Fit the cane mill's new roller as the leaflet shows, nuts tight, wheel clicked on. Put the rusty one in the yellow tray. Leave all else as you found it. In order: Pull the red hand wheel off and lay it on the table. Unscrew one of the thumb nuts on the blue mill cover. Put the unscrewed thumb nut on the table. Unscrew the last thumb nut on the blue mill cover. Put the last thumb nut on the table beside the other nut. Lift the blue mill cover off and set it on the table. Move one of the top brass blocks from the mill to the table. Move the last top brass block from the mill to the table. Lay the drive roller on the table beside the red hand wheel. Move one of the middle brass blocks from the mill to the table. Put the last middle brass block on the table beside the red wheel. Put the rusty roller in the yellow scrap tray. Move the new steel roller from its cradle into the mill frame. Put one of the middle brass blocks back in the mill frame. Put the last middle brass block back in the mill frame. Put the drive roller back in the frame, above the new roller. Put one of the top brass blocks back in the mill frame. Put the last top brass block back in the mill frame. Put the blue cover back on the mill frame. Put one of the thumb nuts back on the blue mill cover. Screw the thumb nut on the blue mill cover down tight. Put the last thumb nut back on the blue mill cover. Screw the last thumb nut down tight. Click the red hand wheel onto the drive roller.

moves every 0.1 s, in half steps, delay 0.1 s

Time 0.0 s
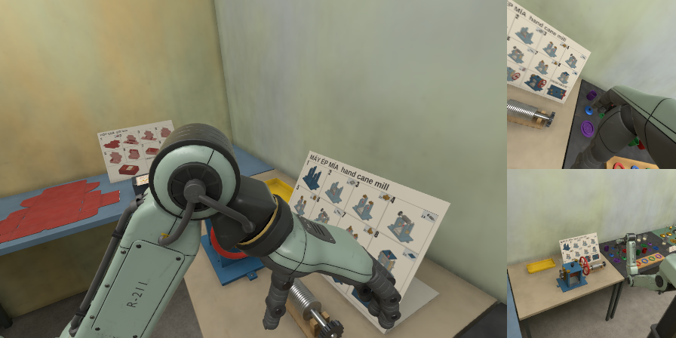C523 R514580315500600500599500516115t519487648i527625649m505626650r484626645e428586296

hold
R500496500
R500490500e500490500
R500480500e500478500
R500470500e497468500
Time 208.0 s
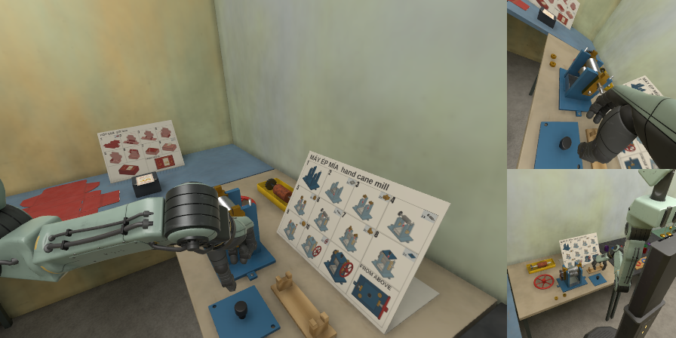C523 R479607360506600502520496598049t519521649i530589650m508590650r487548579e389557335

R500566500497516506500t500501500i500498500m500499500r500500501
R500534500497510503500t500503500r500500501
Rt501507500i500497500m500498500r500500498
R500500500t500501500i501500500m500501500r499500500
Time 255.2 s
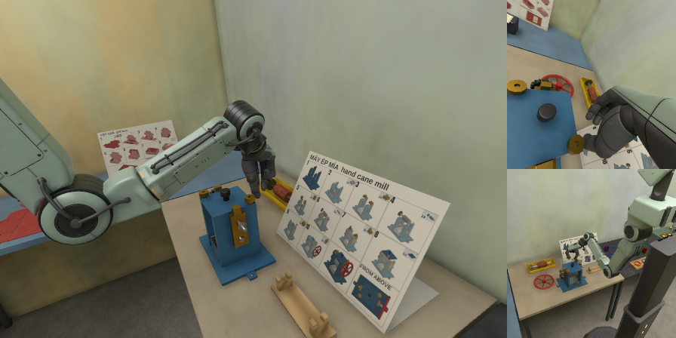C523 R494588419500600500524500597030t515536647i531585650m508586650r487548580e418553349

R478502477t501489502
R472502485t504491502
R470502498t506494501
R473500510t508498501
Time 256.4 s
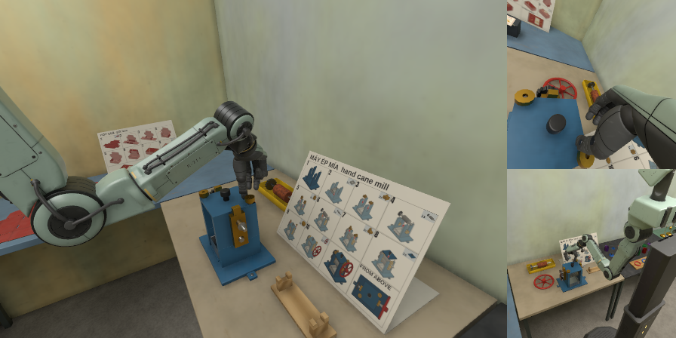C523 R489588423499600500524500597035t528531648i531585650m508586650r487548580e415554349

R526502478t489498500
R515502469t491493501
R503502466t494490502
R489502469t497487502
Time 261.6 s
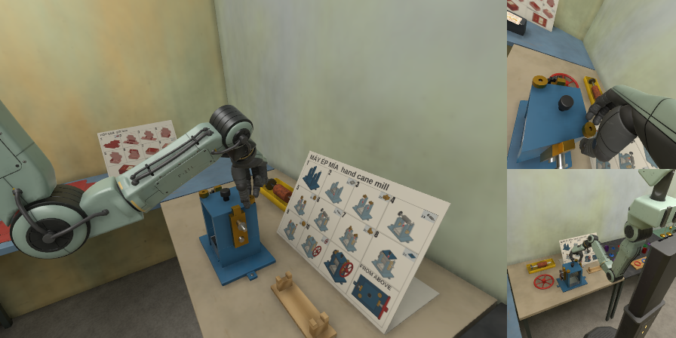C523 R488589411500600500524500597039t519528648i531585650m508585650r487548580e411555344

hold
R503502500
hold
hold
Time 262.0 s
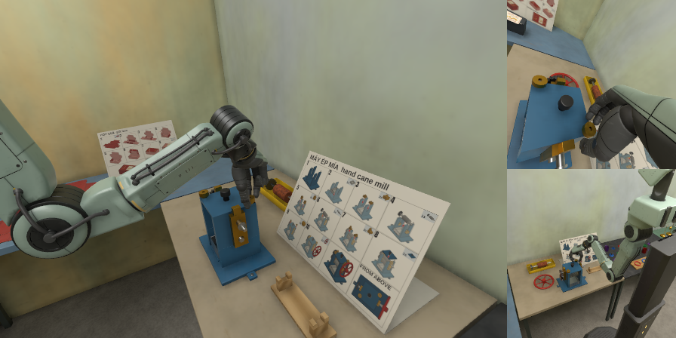C523 R488589411500600500524500597039t519528648i531585650m508585650r487548580e411555344

hold
Rt500502501i500496500m500497500
R497498500501498501500t500504501i500494500m500495500
Rt500504500i500494500
Rt500506500i500494500m500495500
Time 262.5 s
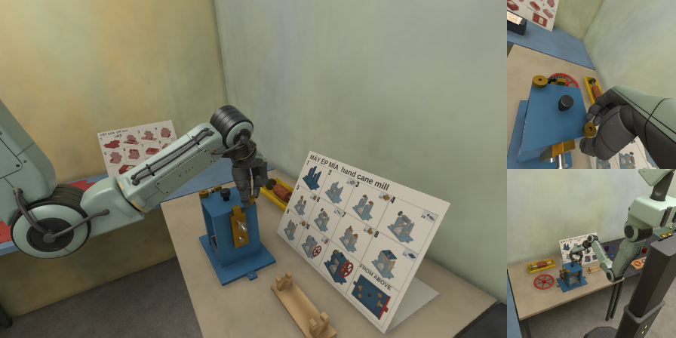C523 R488589411500600500523500597034t519529649i531582650m508583650r487548580e411555344

Rt500505500i500494500m500495500
Rt500504500i500494500m500495500
Rt500499500i500494500m500495500
Rt501508498i499496499m500497499
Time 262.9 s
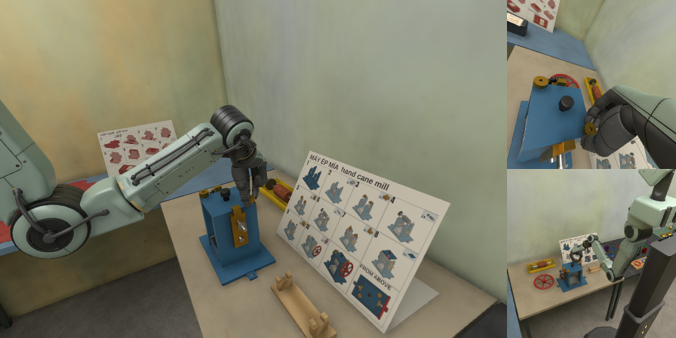C523 R488589411500600501523500597024t519534649i531575650m508577650r487548580e411555344

Rt502525492i498489496m499490496r500500497
R500500497500504500500t505540484i497482492m499484492r500500496
R500500500500528500500t505543481i497479491m499482491
R501500501500554500500t505542481i497478491m499480490r500500496
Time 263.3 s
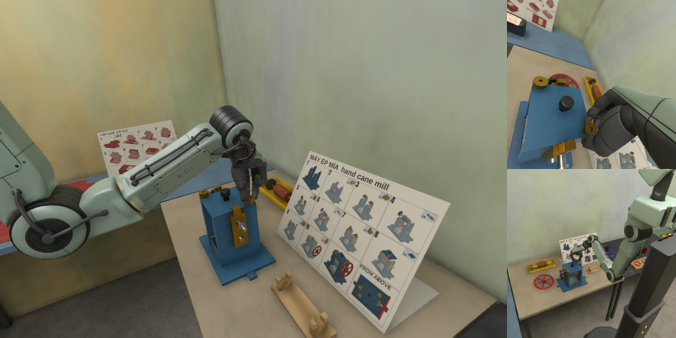C523 R488589411499600501527500596019t520537648i531573650m508575649r487548577e411555344

R500498500499566499500i496480492m499481491
R500498500499566499500r500500497
R500498500500564500500i495480492m499480491r500501497
R501498499500562500500
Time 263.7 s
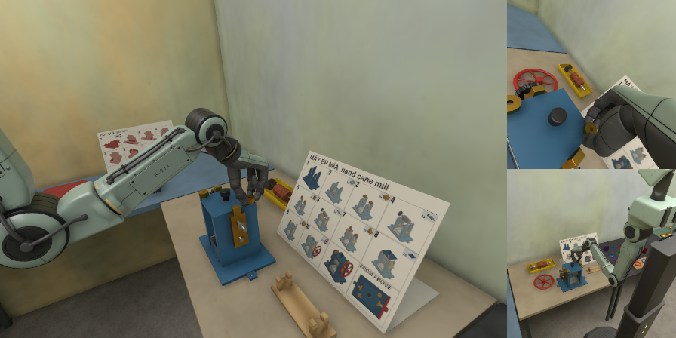C523 R487589412499600500569500573018t519537648i530573650m508576649r487548573e402557342

R501500499500562500500r500501497
R501500496499564499500
R501498496499564499500r500501497
R501500496500564500500
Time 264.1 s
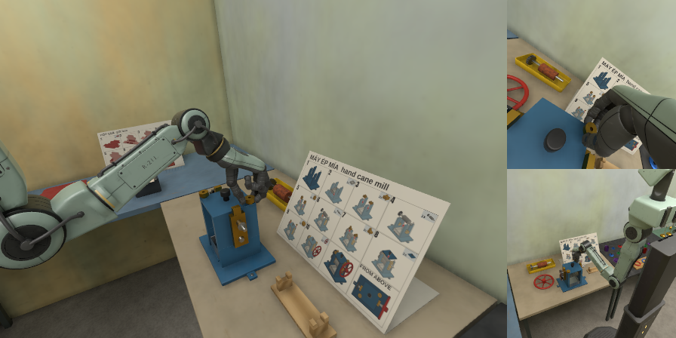C523 R488589412500600501595500533018t518537648i530573650m507576650r487550569e399557342

R500500494500568500500
R500498492499572501500t509541482m500479490r500501499
R500498492499570501500
R499498490497544503500
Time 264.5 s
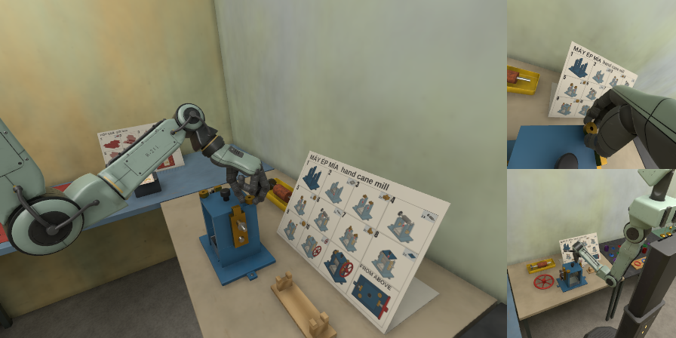C523 R488589412501600502598499482016t514539647i531572650m507576650r487551567e403556347

R499498490497516503500t514540483i496480492
hold
R497498489499502501500t516540482m499478489
hold
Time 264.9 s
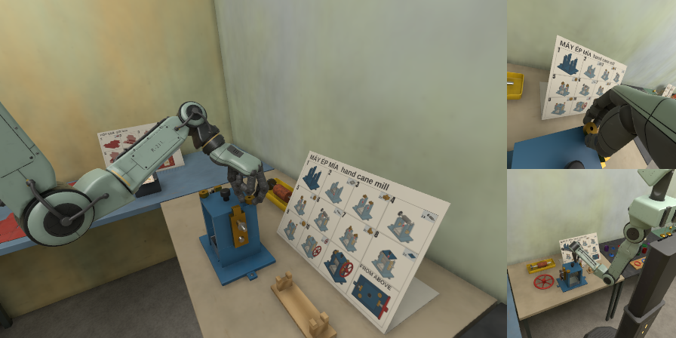C523 R488589412501600501595499470016t513539647i533571650m508576650r487551567e405555351

R500498497500500500500
Rt516540482i494480491
hold
Rt517540481
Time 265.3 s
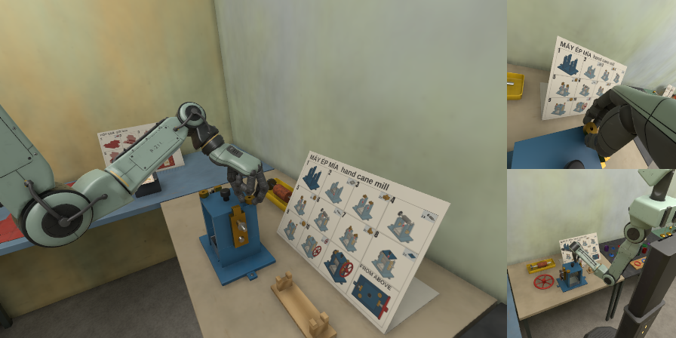C523 R488589412502600501596499470016t513539647i532571650m508576649r487551567e405555351

R500500500500500500500
Rt518540481
hold
hold
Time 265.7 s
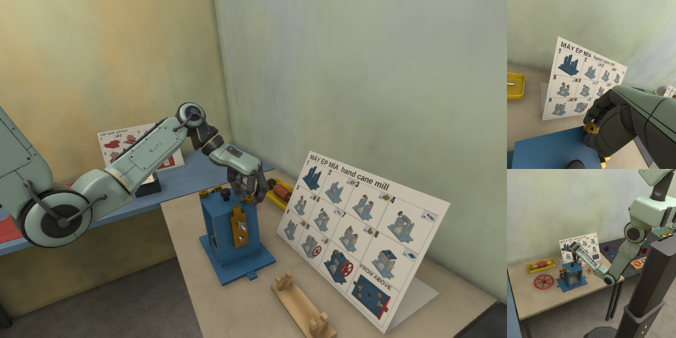C523 R488589412502600501596498471016t514539648i532571650m508576650r487551567e405555351

R500500500500500500500t518540481i495479491
hold
hold
hold
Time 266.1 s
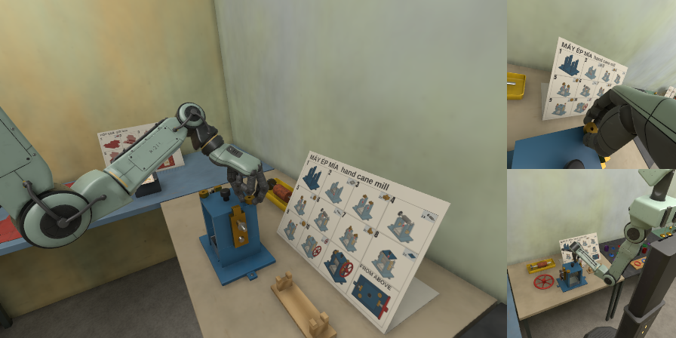C523 R488589412502600501596498472017t517538648i531571650m507576649r487551567e404555351

hold
R500500494499506501500t510524492i497488496m500487495
R499498490499508504500t501502500i500499500m500499500
Rt499500500i500501500m500501500
R497500491499504501500t500499500
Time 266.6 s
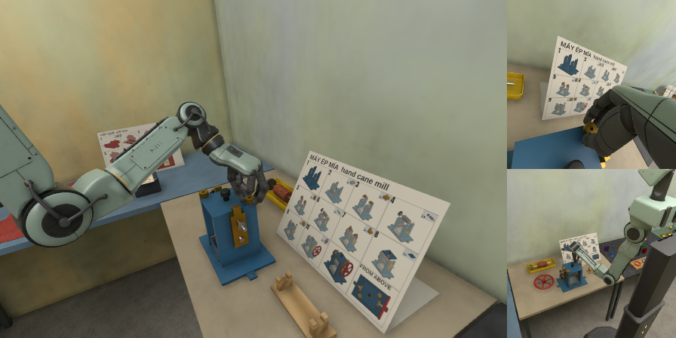C523 R488589412501600501595499470018t517537648i532572650m507577650r487551567e405555351

Rt500500499i499500499m500501499
R499500493499502501500t500500499i499499499
Rt500496499i499502499m500504500
R497496497t501492500i499507499m500508500r500498505
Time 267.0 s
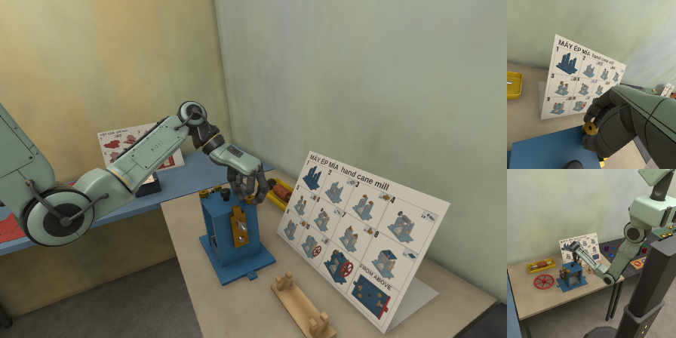C523 R488589411500600501595500469023t517535648i533577650m507578649r487551567e405555352

R499476499t502489500i499511499m500510500r500497508
R499452504500496500500t502490501i498513500m501510501r500498509
R493438524500484500500t501495501i499507501r500499507
R485444548500474500500m501502500
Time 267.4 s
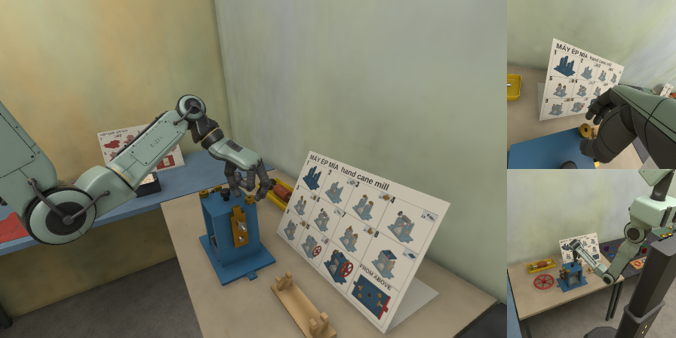C523 R487583411500600500595500470044t519525648i531587649m508588650r487548575e406555353

R481476572500470500500i500499500m500499499r500500503
R475514589500472500500m500498500
R473538593500476500500
R473546590500478500500
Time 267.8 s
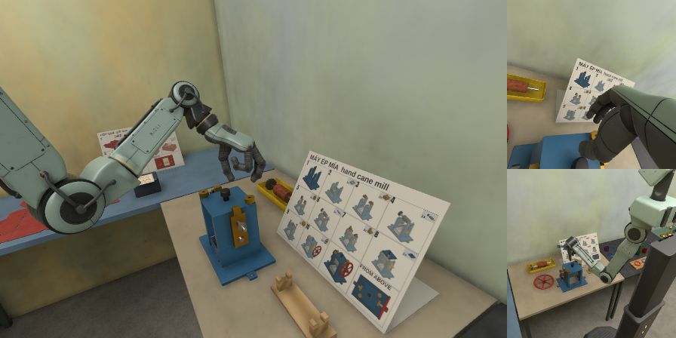C523 R483578425500600500599500490048t519523649i530589650m508590650r487548579e408553358

R473548587501480501500
R472548589503480500500
R473548587503478500500
R475548589503478500500
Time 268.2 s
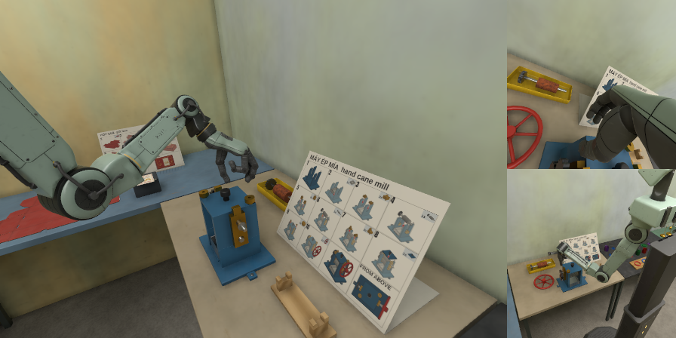C523 R477588445500600499600500506047t519523649i530589650m508589650r487548580e408551365

R475550589503480500500
R473552587503480500500
R473554584503478500500
R476560579503478500500
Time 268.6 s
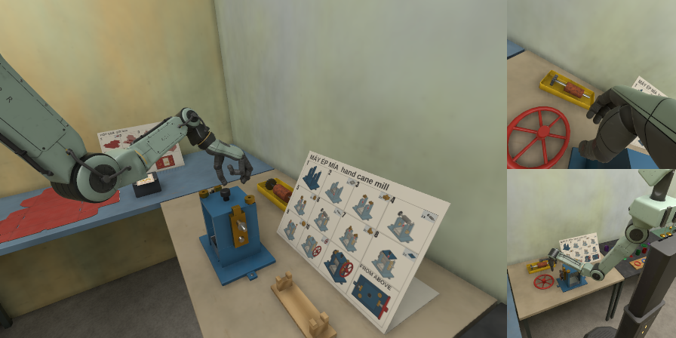C523 R471599465500600499598500522047t519523649i530589650m508589650r487548580e409548375

R481572566503478500500
R485580554503478500500
R490572532503480500500
R496554513503486500500
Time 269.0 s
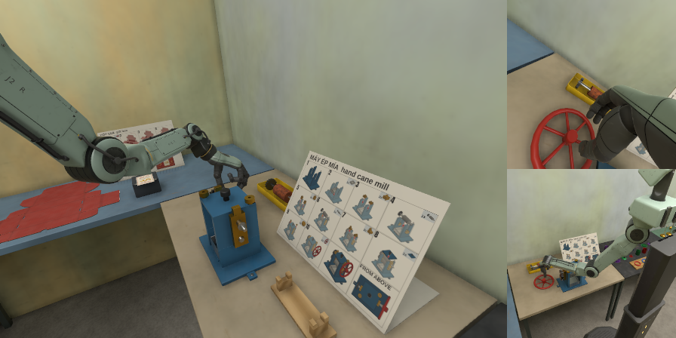C523 R467614480500600499592500538047t519523649i530589650m508589650r487548580e411542385

R499530501
R501510499
hold
hold
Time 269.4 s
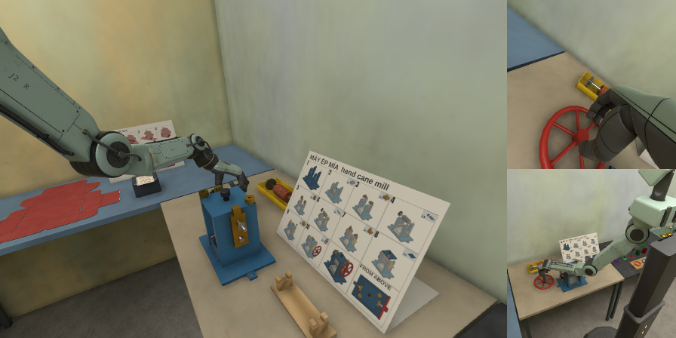C523 R466622482500600500590500544047t519523649i530589650m508589650r487548580e412541387

R503522497
R504542496500498500500
R503548497
R501540499
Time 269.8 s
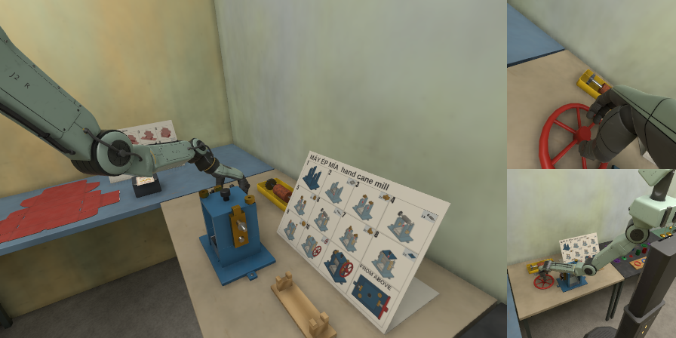C523 R467626481500600500590500544047t519523649i530589650m508589650r487548580e413540388

R499524499
hold
hold
Rm500501500
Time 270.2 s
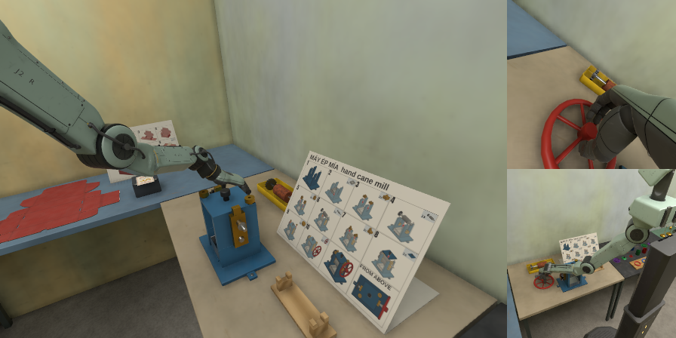C523 R467632481500600500590500544047t519523649i530589650m508589650r487548580e414538391

Rt501502500i500499500m500498500
Rt501505500i500496500m500495500
hold
Rt500505500i500496500m500495500
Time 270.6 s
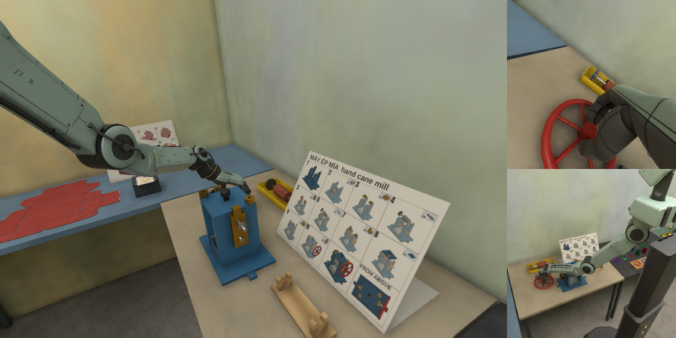C523 R467632481500600500590500544044t519525649i530588650m508588650r487548580e414538391

Rt500504500i500496500m500495500
Rt500504500i500496500m500495500
Rt500505500i500496500m500495500
Rt499500500i500496500m500495500
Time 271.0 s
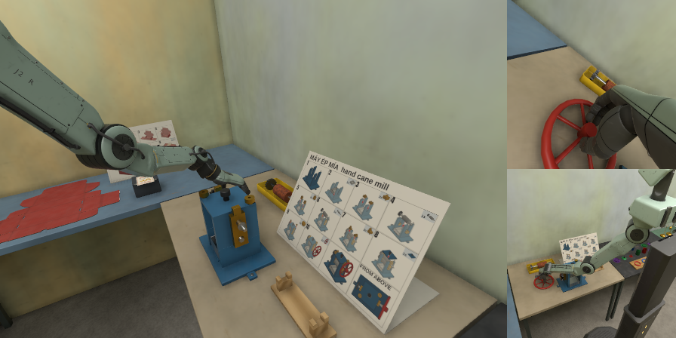C523 R467632481500600500590500545034t520530649i530583650m508583650r487548580e414538391

Rt500499500i500495500m500495500
Rm500495500
Ri500494500m500495500
Ri500494500m500498500
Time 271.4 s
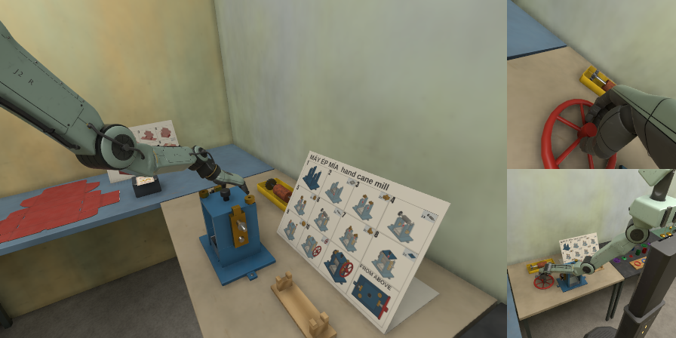C523 R467632481500600501590500544030t519529649i531580650m508577650r487548580e414538391

Ri500493500m500500499
Ri500492499
Ri500491499
Ri500491499
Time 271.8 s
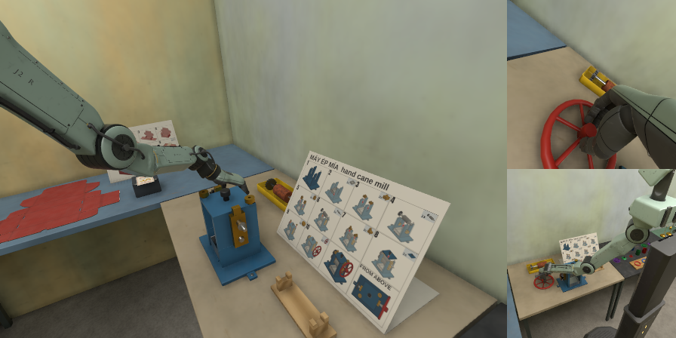C523 R467631481500600501590499544028t520529649i531575651m508576650r487548580e414538391

Rt500510498i499495498m500497499
Rt502526493i497489495m499490496r500500497
Rt504539486i496482492m499484493r500500496
Rt505541484i496479491m499483492
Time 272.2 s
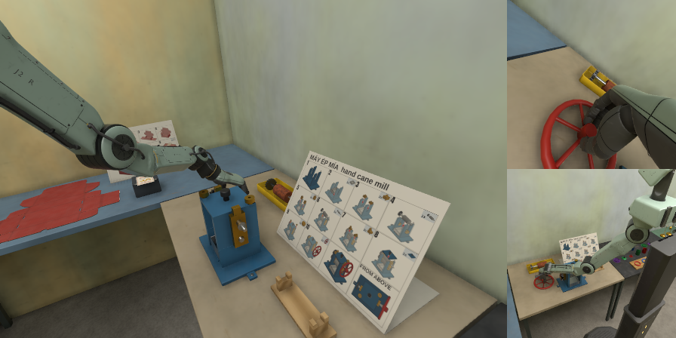C523 R467632481500600501590500544024t519531649i531572650m508575649r487548579e414538391

R501498499m499482492r500500497
R506476497r500500497
R513448496r500500497
R520422495r500501497
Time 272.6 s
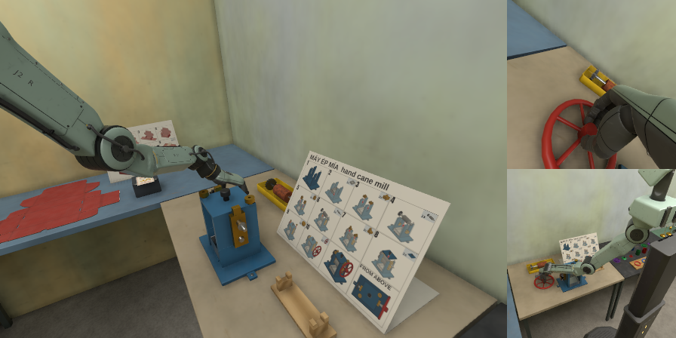C523 R467630481500600500590500544022t519533648i531572650m508575649r487549574e413539389

R524410488r500501497
R529402483503502503500
R533400479504502504500r500501497
R539400474504500504500
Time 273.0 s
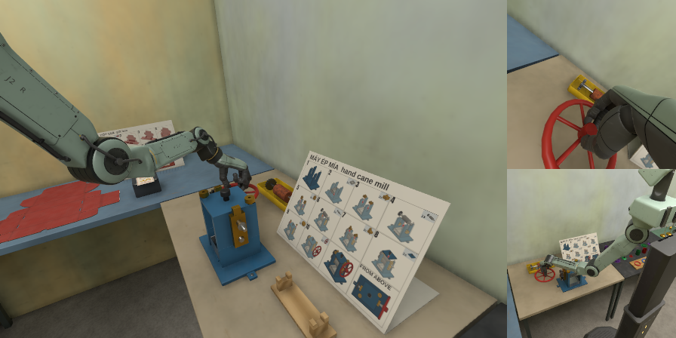C523 R472612478499600502590500544022t519533648i531572650m507575649r487549571e413543382

R541398468506500506500
R542402457508502509500r500501498
R545406448511502511500
R549414438514502514500
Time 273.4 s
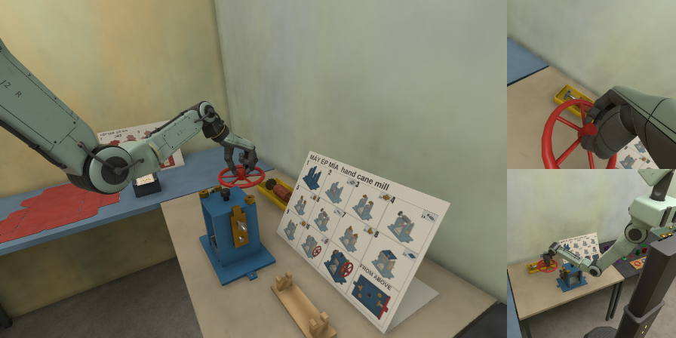C523 R480591471495600507590502543022t519533648i530572650m507575649r487551568e415546376

R551424429517502517500
R551438417520502520500
R552450410522502520500
R551462403525504523500
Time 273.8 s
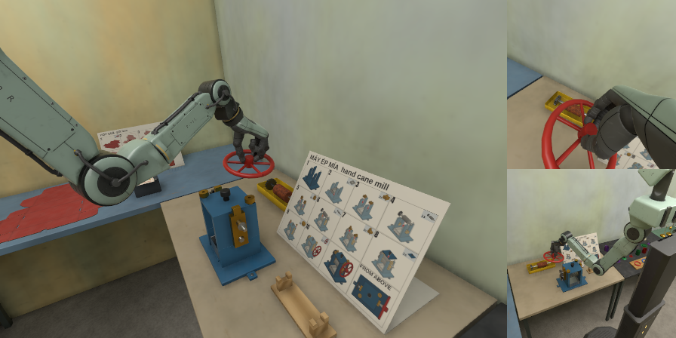C523 R490575457483597520590507543022t519533648i530572650m507575649r487551567e421548368

R548470397528504523500
R543480397531504523500
R534490397531504523500
R528500400531504520500
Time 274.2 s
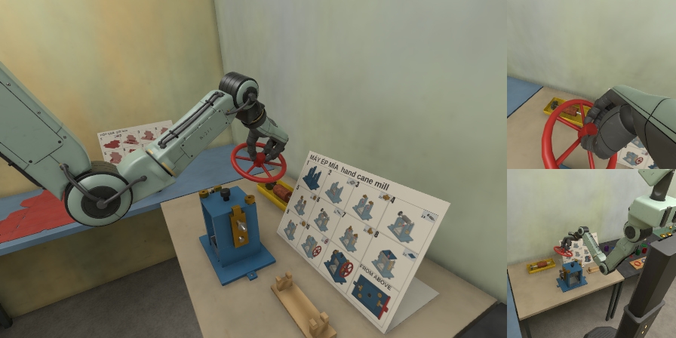C523 R500568436468586540589514543022t519533648i530572650m507575649r487551567e424550355

R521508404532504516500
R514518405534504515500
R508526408535504516500
R503534414534504515500
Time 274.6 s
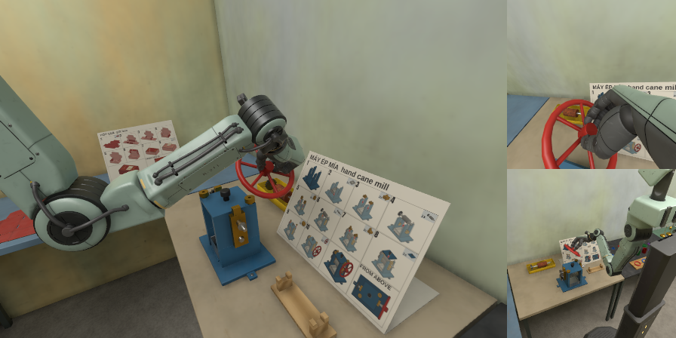C523 R504569415459568560589514544022t519533648i530572650m507575649r487551567e422553343

R497540419535504513500
R490546423535506513500
R484550429535506510500
R478556437535504510500
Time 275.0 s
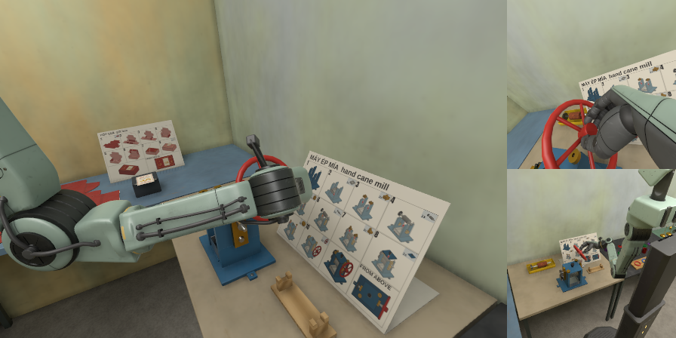C523 R504577398456545578589512544022t519533648i530572650m507575649r487551567e417554336

R471562444535502510500
R468562456532502508500
R468556470528502506500
R468552478524500505500
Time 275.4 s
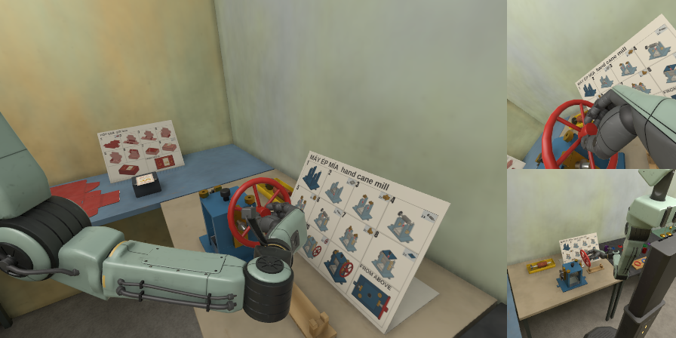C523 R498589386456519588590505544022t519533648i530572650m507575649r487551567e415555332

R465552484521500505500
R466548488518500505500
R475534494514500503500
hold
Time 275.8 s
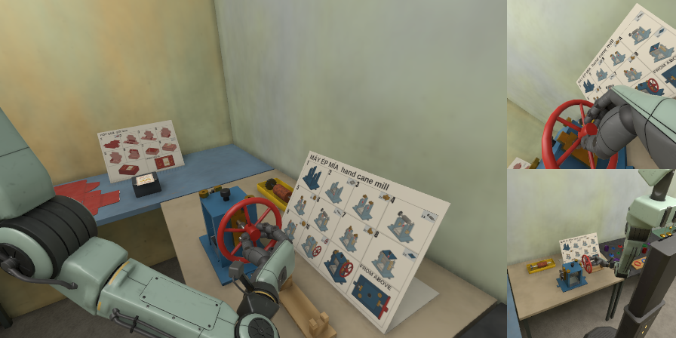C523 R490600382456502590590501544022t519533648i530572650m507575649r487551567e420553330

hold
R500498500
hold
hold
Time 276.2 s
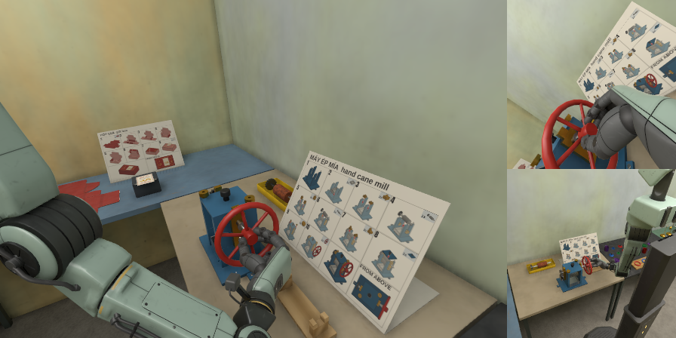C523 R489602382456500590590500544022t519533648i530572650m507575649r487551567e421553329

hold
R499498499
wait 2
R500498500
R501498501501500501500
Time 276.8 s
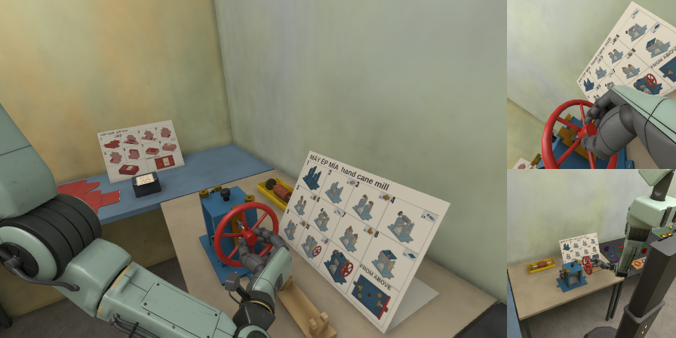C523 R489602381456500590590500544022t519533648i530572650m507575649r487551567e421553329

R500498503504502501500
R499496504504502501500
R497496506504500501500
R494498511
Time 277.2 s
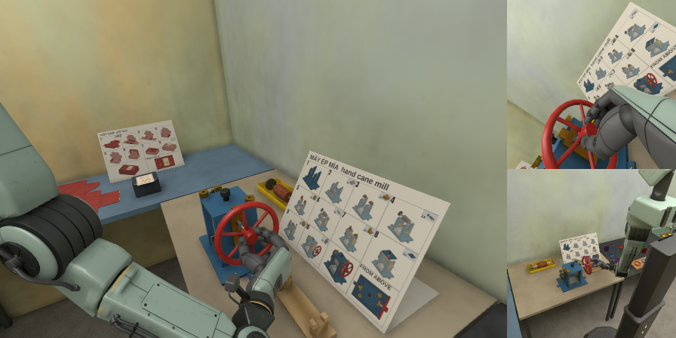C523 R489602382457498590590500543022t519533648i530572650m507575649r487551567e421553330

R491498517501500501500
R490498521
R487498524
R485498525
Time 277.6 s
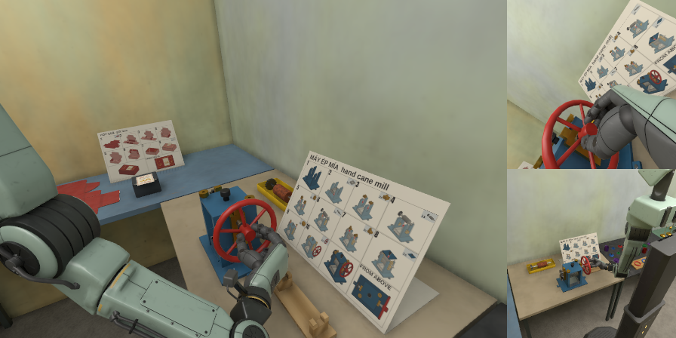C523 R488601385457497590590500543022t518533648i530572650m507575649r487551567e419554331

R487498524
hold
R493498513
R493498513
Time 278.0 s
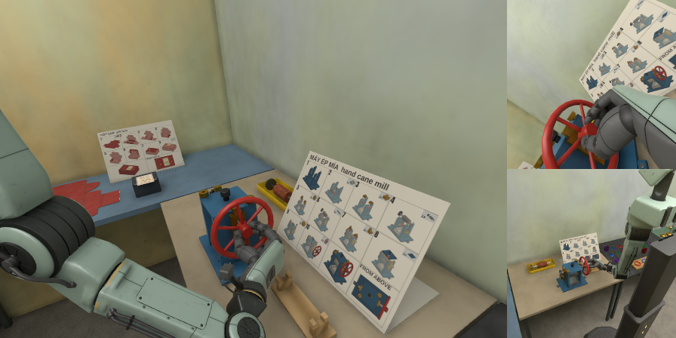C523 R486601388457497590590500543022t518533648i530572650m507575649r487551567e416554332

hold
R493498510
R496498504
R500498497
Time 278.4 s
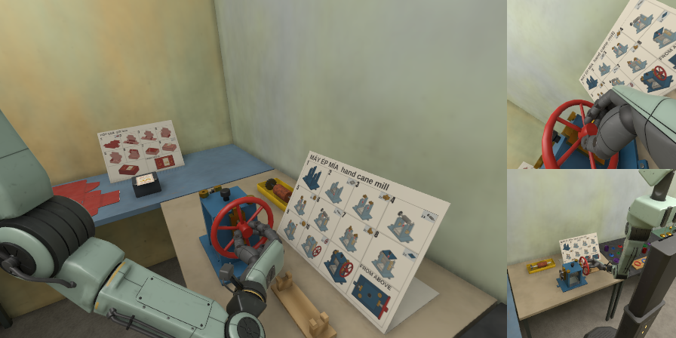C523 R486601388457497590590500543022t518533648i530572650m507575649r487551567e416554332

R503498492
R504498487
R506498486
hold
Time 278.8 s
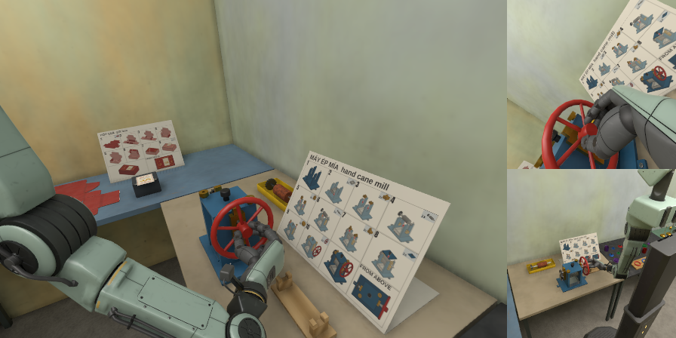C523 R486601388457497590590500543022t518533648i530572650m507575649r487551567e418554332

hold
R500498497 B500500500
hold
hold
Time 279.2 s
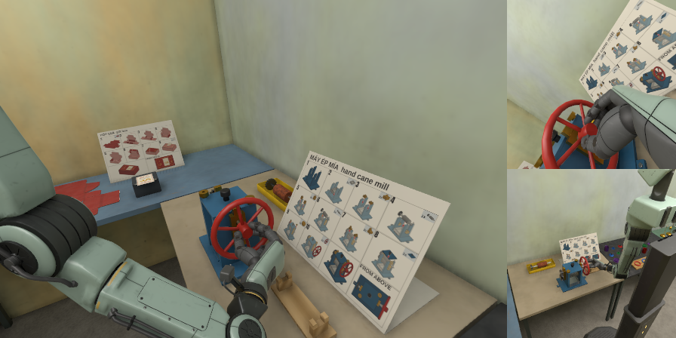C523 R486601388457497590590500543022t518533648i530572650m507575649r487551567e417554332

hold
R500498500
hold
hold
hold
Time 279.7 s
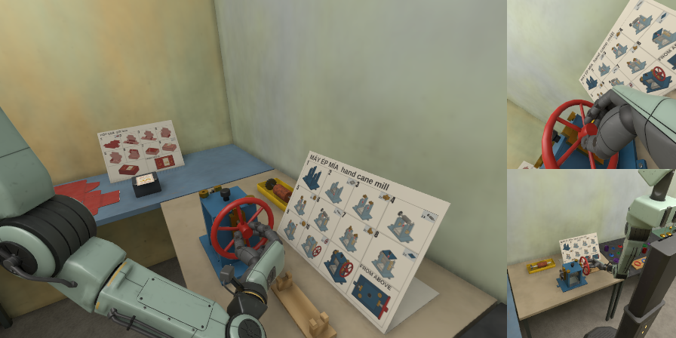C523 R486601388457497590590500543022t518533648i530572650m507575649r487551567e417554332

R501500496t504529491i498485495m500487495
R503500492t501509498i499496499m500496499
R506498492t500499500i499500500m500501500
R504498493i499500500
